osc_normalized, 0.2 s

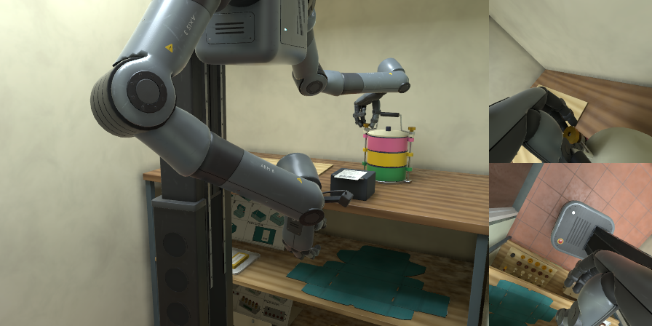R 190 -6 886, 14 92 -36, -29 -31 -91, 35, tips 17 21 124, 26 72 125, 6 73 124, -15 73 121. L 223 769 1046, 0 -1 -100, 81 -58 1, 27, tips 17 -25 123, 25 -68 124, 6 -69 124, -13 -41 63. Base. Camera 356 -883 1244, -35 91 -21, 93 36 -1

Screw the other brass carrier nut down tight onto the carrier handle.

[0.000, 0.000, 0.000, 0.000, 0.000, 0.000, 0.28, 0.000, 0.000, 0.000, 0.000, 0.000, 0.000, 0.000, 0.000, 0.000, 0.000, 0.000, 0.000, 0.000, 0.001, 0.003, 0.001, 0.005, 0.038, 0.43, 0.000, 0.000, 0.000, 0.000, 0.000, 0.000, 0.000, 0.000, 0.000, 0.000, 0.002, 0.009, 0.000, 0.000, 0.000]
